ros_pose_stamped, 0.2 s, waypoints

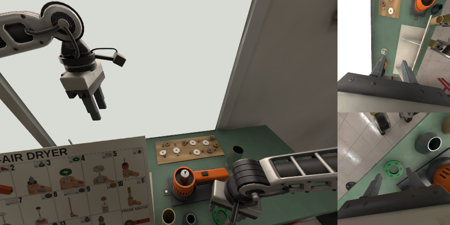R 300 -133 862, 0 0 -100, 17 98 0, 67. L 400 260 1131, 0 0 -100, -97 -24 0, 42. Base. Head 9 37. Camera 126 14 1359, 79 13 -61, 16 -99 0
right_pose: {position: {x: 0.2999, y: -0.1325, z: 0.8624}, orientation: {x: -0.088, y: -0.996, z: -0.002, w: 0.001}}
right_gripper: {position: 0.0668}
left_pose: {position: {x: 0.3999, y: 0.2597, z: 1.1310}, orientation: {x: 0.789, y: -0.615, z: 0.003, w: 0.000}}
left_gripper: {position: 0.0425}
base: {forward: 0.0000, left: 0.0000, turn_left: 0.000}
head: {pan: 0.163, tilt: 0.651}

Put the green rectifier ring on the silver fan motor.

right_pose: {position: {x: 0.2993, y: -0.1321, z: 0.8464}, orientation: {x: -0.087, y: -0.996, z: -0.002, w: 0.000}}
left_pose: {position: {x: 0.3999, y: 0.2594, z: 1.1311}, orientation: {x: 0.789, y: -0.614, z: 0.003, w: 0.000}}
